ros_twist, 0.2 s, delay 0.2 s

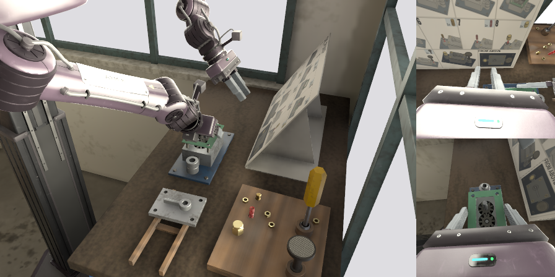R 324 256 905, -19 69 -70, 97 26 0, 86. L 369 391 976, 65 11 -75, 17 -99 0, 24. Base. Camera 788 -380 1463, -46 66 -60, 82 58 0

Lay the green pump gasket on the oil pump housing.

right_twist: {linear: {x: 0.004, y: 0.000, z: -0.024}, angular: {x: 0.00, y: 0.00, z: 0.00}}
right_gripper: {position: 0.084}
left_twist: {linear: {x: 0.000, y: 0.000, z: 0.000}, angular: {x: 0.00, y: 0.00, z: 0.00}}
left_gripper: {position: 0.024}
cmd_vel: {linear: {x: 0.000, y: 0.000}, angular: {z: 0.00}}
